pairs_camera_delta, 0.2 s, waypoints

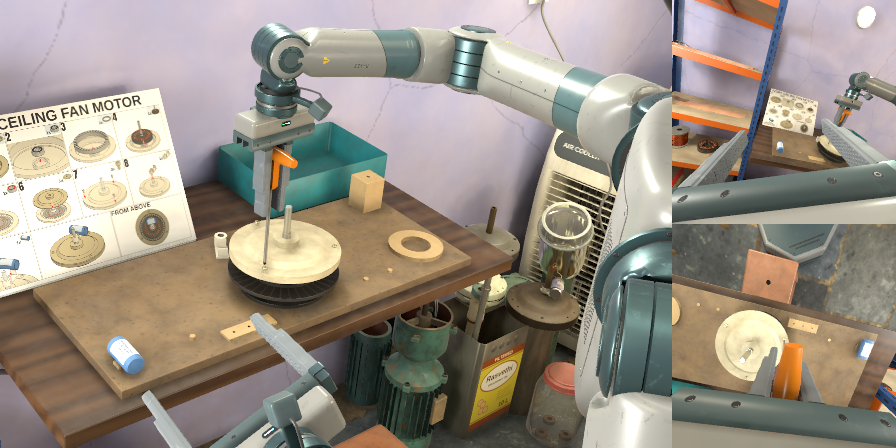R -108 -31 1479, -10 87 48, -71 28 -65, 23. L -135 150 969, -54 -39 75, 78 -56 28, 128. Base. Camera 920, 10 -87 -48

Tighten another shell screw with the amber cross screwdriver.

R: position x=-1 y=+8 z=+3 rotation rx=-0.7 ry=+6.1 rz=+3.4 grip=-13 | L: position x=+0 y=+0 z=+0 rotation rx=+0.0 ry=+0.0 rz=+0.0
